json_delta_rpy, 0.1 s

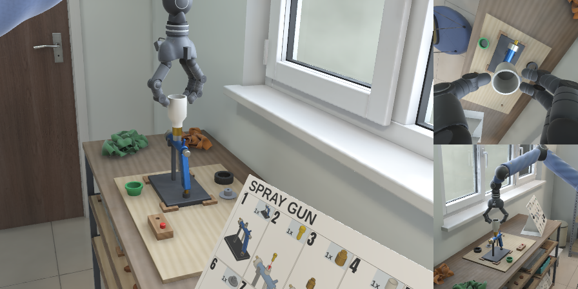R 759 -27 280, 0 0 -100, 99 15 0, 56, tips 0 -40 165, 15 39 166, -15 39 166. Camera 152 -1059 603, 55 76 -35, 82 -58 3

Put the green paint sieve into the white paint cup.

{"arm": {"position": {"x": -0.2, "y": 2.7, "z": 7.3}, "rotation": {"roll": -0.2, "pitch": 0.1, "yaw": 1.0}, "index": {"index_x": 0.0, "index_y": 0.1, "index_z": 0.9}, "middle": {"middle_x": 0.0, "middle_y": 0.1, "middle_z": 0.9}}}
